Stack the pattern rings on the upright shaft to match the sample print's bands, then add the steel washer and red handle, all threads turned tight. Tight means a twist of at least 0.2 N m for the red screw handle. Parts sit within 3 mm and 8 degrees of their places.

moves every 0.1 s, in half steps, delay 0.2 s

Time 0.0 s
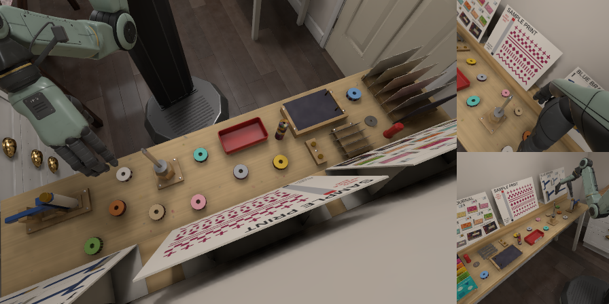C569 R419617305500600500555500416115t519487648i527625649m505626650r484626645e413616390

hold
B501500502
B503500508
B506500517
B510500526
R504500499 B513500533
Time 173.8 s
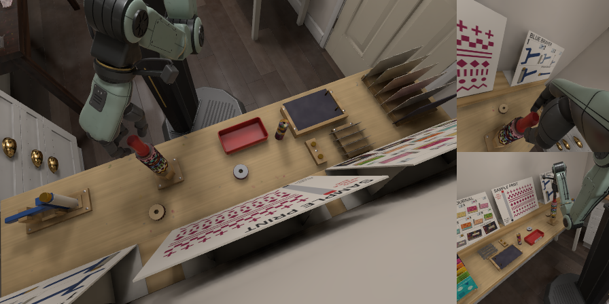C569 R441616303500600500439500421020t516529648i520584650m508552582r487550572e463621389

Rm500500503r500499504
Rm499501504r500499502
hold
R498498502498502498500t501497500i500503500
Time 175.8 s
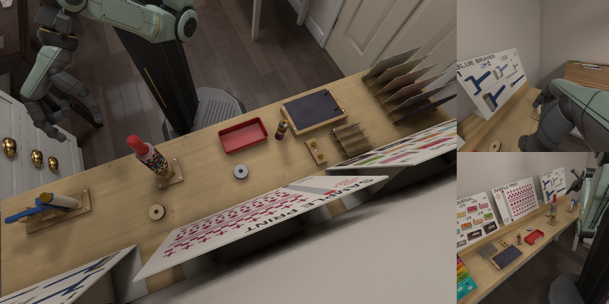C569 R409610311529580447412500453046t520512648i520601650m508553590r487548579e456626410

R498500500
R498500500
hold
hold
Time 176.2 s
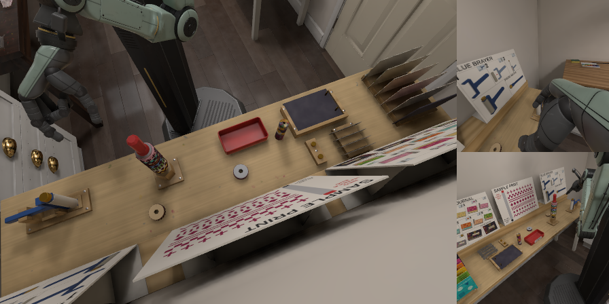C569 R409610311529579446412501453046t520512648i520601650m508553590r487548579e456626410

hold
R500500500
hold
hold
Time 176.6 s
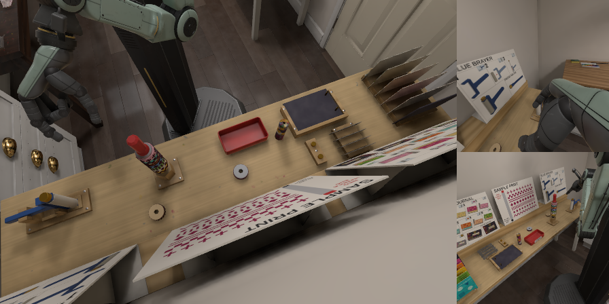C569 R408610311529579446412500453046t520512648i520601650m508553590r487548579e456626410

hold
hold
hold
hold
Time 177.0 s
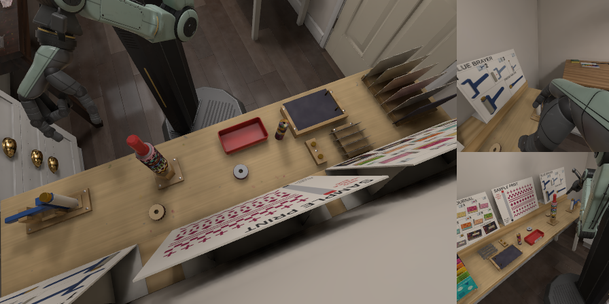C569 R408610311529579446412500453046t520512648i520601650m508553590r487548579e456626410

done
